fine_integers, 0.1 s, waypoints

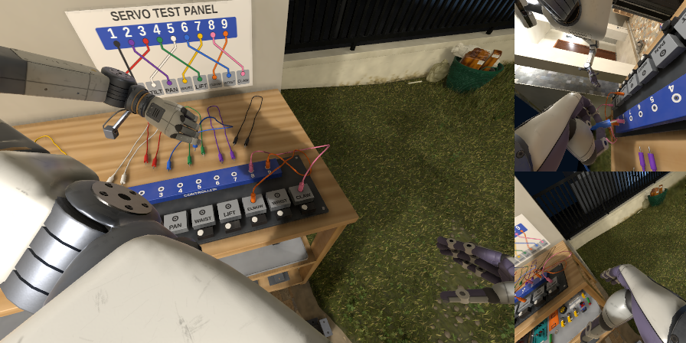R 426 -143 106, -21 82 -53, 98 15 -15, 96, tips 15 -12 123, 21 106 124, 4 106 125, -13 107 122, -28 104 102. L 339 440 142, 59 -37 -72, 23 93 -28, 1, tips 17 -34 106, 19 -56 108, 6 -45 62, -10 -43 56, -22 -42 51. Base. Head 40 50. Camera 109 49 525, 49 41 -77, 64 -77 0
42560,-14295,10633,-15036,-16139,-6624,9600,1498,-1206,12306,2108,10566,12423,397,10634,12532,-1252,10670,12162,-2812,10438,10222,33935,44040,14209,1667,24225,-4588,106,1657,-3432,10621,1858,-5601,10764,641,-4474,6242,-1008,-4345,5571,-2187,-4158,5093,0,0,0,6964,8742

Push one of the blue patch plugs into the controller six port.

42534,-14274,10616,-15063,-16187,-6562,9600,1492,-1200,12307,2112,10562,12425,393,10631,12533,-1256,10666,12164,-2814,10434,10224,33558,39814,13209,4464,21423,-4528,107,1855,-4779,9927,2159,-4355,9977,641,-4451,6307,-1023,-4374,5547,-2149,-4156,5096,-1,0,9,6938,8727
